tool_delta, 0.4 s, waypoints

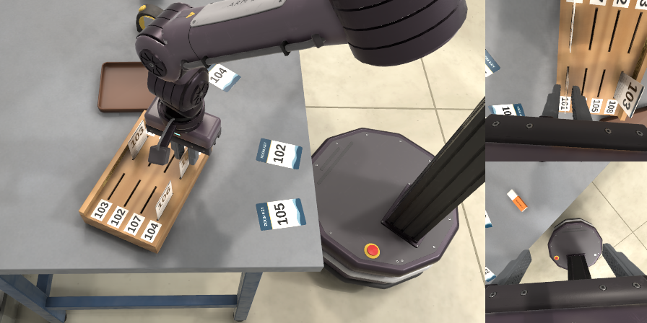R 209 587 846, 0 100 0, 63 0 78, 110. L -53 714 416, 1 100 2, -92 0 39, 17. Camera 798, 6 87 49, 100 -6 0

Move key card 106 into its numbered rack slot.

R500500500500500500500 L500500493500500500503
